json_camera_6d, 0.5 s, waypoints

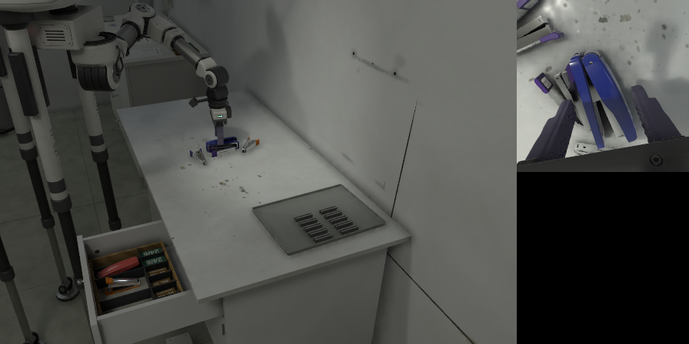R -141 -125 1714, 0 86 51, -21 -50 84, 59. Base. Camera 942, 0 -86 -50
{"arm": {"position": [-0.141, -0.125, 1.714], "rotation": [-0.979, 0.101, -0.179, -0.205, -0.500, 0.842], "gripper": 0.059}, "base": [0.000, 0.000, 0.000]}

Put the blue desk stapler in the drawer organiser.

{"arm": {"position": [-0.141, -0.118, 1.718], "rotation": [-0.979, 0.102, -0.177, -0.204, -0.500, 0.842], "gripper": 0.031}, "base": [0.000, 0.000, 0.000]}
